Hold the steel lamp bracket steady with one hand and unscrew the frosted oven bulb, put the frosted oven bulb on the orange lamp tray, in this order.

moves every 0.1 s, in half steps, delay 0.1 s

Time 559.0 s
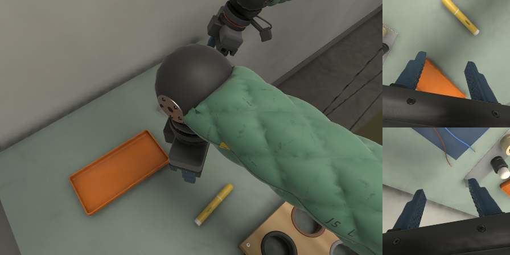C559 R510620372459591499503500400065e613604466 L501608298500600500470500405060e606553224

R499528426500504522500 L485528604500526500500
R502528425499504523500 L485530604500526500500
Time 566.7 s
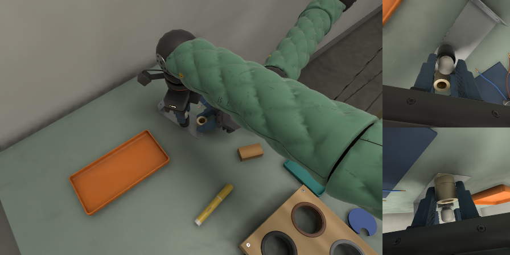C559 R504644339432573502498500400029e617610440 L494637343501600500532500595030e575543254

hold
hold
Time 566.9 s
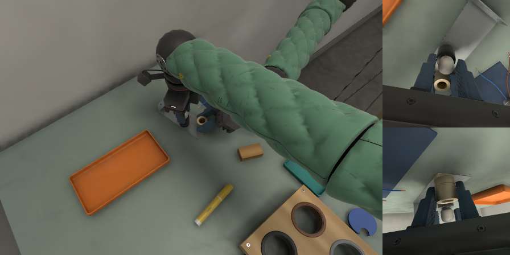C559 R504644339432573502498500400029e617610440 L494637342501600500532500595030e576543254

hold
L501498503500492500500
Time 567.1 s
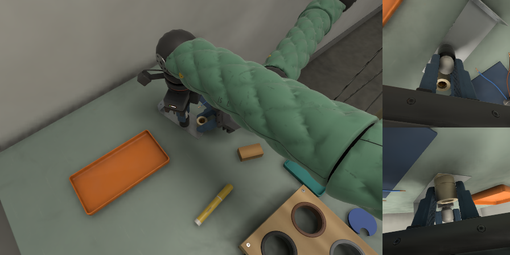C559 R504644339432573502498500400029e617610440 L494637342501600500532500595021e575543254

L501498503500454500500
L501496503500412500500
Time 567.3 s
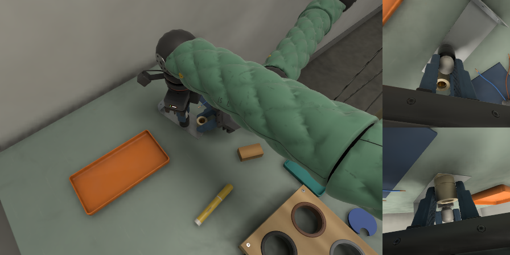C559 R504644339432573502498500400029e617610440 L494637342501600500527500596021e576543254

L502496501500388500500
L502496501500384500500
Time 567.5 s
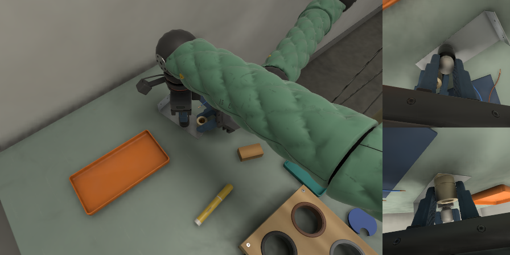C559 R504644339432573502498500400029e617610440 L494637342501600500480500598021e578547254

L502496501500384500500e511532515
L501496503500380500500
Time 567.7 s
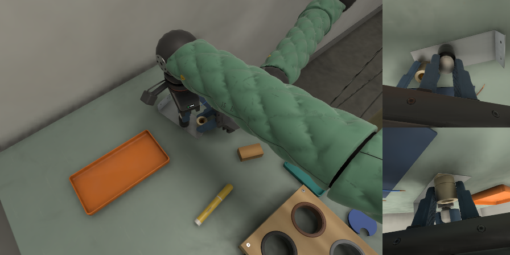C559 R504644339432573502498500400029e617610440 L494637342501600501452500588021e579549254

L501496503498380499500
R503498503 L503496503498384499500
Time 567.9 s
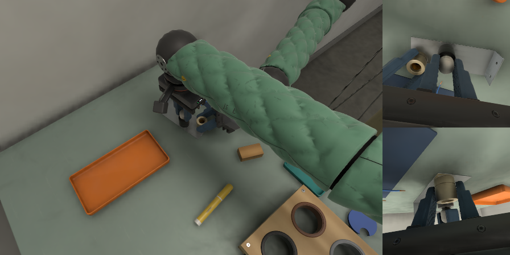C559 R504644339432573502498500400029e617610440 L494637342500600500414500551021e581554255

L503496503500384500500e512534520
L501496503500384500500
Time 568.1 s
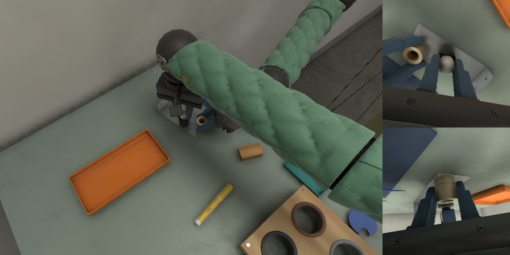C559 R504644339432573502498500400029e617610440 L494637342500600500403500522021e582556255

L502496501500382500500
L502496501500382500500
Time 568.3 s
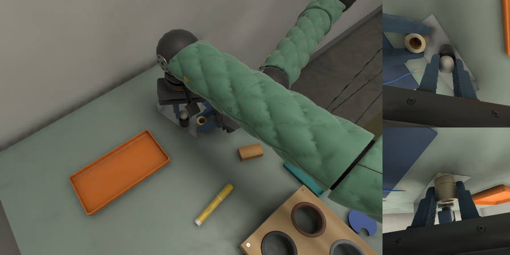C559 R504644339432573502498500400029e617610440 L494637342500600500402500481021e584559256

L502498501501382498500
L501498503501382498500e514536529
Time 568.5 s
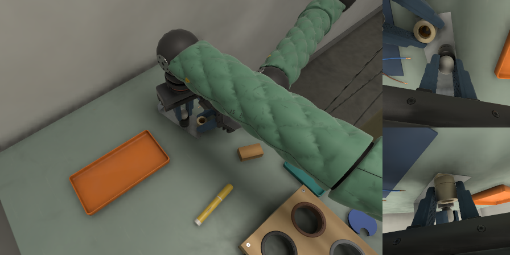C559 R504643339432573502498500400029e617610440 L494637342500600500418500442021e587563257

L501496503500384500500
L501496503498384499500
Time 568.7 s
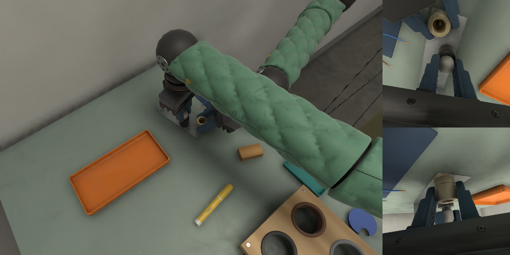C559 R504644339432573501498500400029e617610440 L494637342500600501448501414021e589567259

L503496503500382500500
L501496503500382500500e518538537
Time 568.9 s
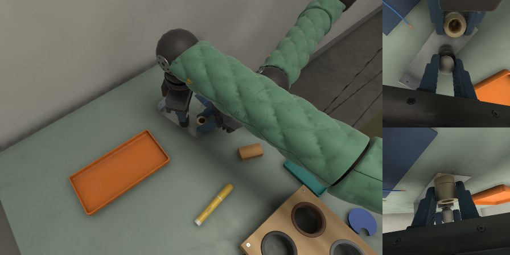C559 R504644339432573502498500400029e617610440 L494637342500600500499500400021e593574263

L502496501500384500500
L502498501500382500500
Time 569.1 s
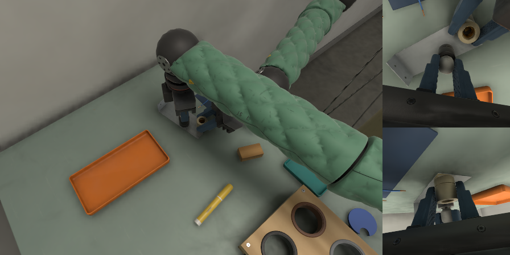C559 R504643340432573502498500400029e617610440 L494637342500600500538500408021e595577266

L504498501500382500500
L503498503500390500510e516534545
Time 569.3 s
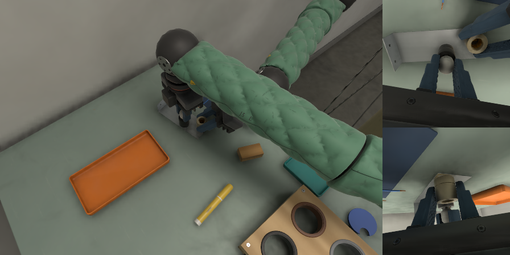C559 R504644339432573502498500400030e617610440 L494637342500600500573500431021e598582270

L501498503500428500509
L501498503500472500500
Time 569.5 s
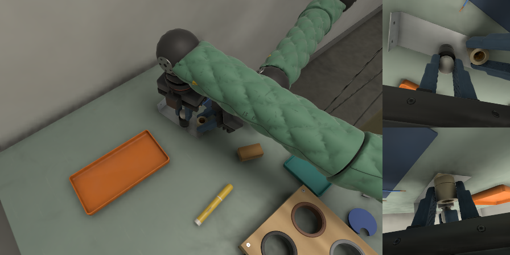C559 R504644339432573502498500400030e617610440 L494637342500600500588500453026e599584272

hold
hold
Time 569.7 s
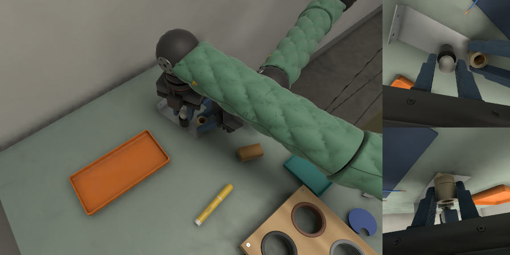C559 R504644339432573502498500400029e617610440 L494637342500600501591500458030e600585273

hold
L502496501500548500500
L501496503500594500500
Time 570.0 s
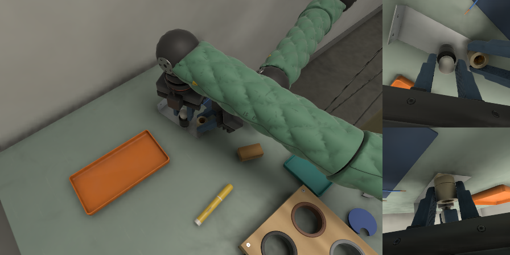C559 R504644339432573502498500400029e617610440 L494637342500600501591500458030e600585273

L502496501500614500500
L501496503500616500500e464454473
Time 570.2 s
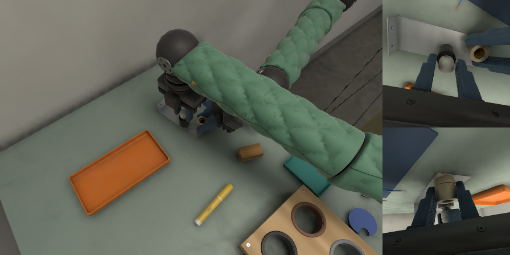C559 R504644340432573502498500400029e617610440 L494637342500600500573500431030e598582270

L502496501502618501500
L501494503502616501500
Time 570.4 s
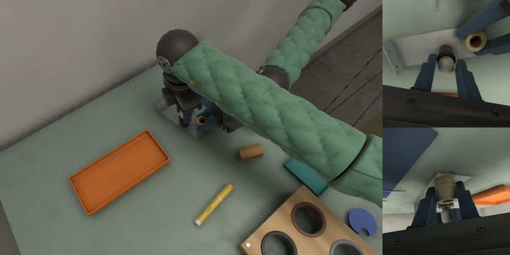C559 R504644340432573502498500400029e617610440 L494637342500600500539500408030e595578266

L504496501500616500500
L501494503500614500500e468456487
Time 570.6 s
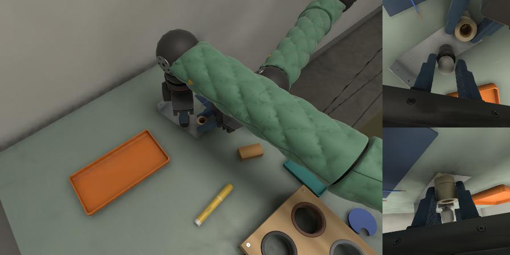C559 R504644340432573502498500400029e617610440 L494637342500600500498500400030e592573263

L502496501500618500500
L502496501500618500500
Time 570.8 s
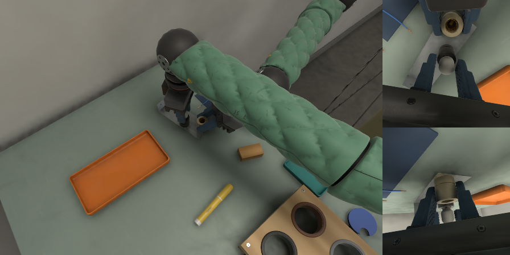C559 R504644340432573502498500400029e617610440 L494637343500600500459500409030e590569261

L503498503502618501500
L501496503502616501500e472460495
